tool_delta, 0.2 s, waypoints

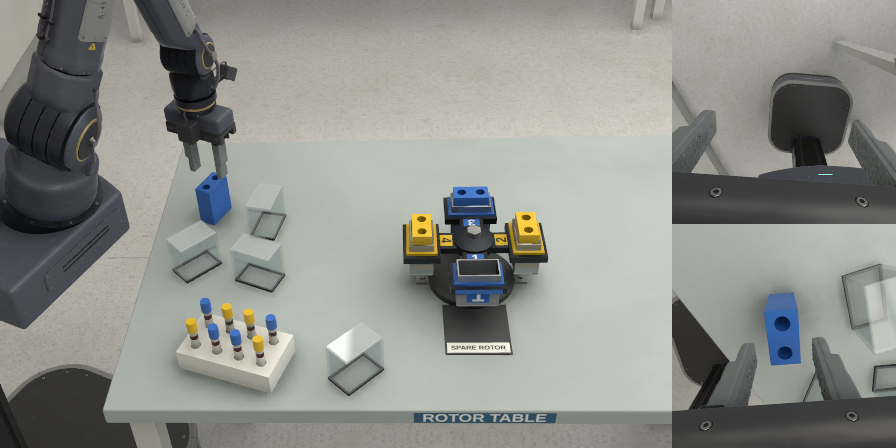R -270 905 1267, 0 100 0, 89 0 -46, 46. L -626 652 1615, 0 100 0, 89 0 -46, 110. Base. Camera 1015, -3 64 77, 100 5 0

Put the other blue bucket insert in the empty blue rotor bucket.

R500499513501499501500 L500500500 B500500500
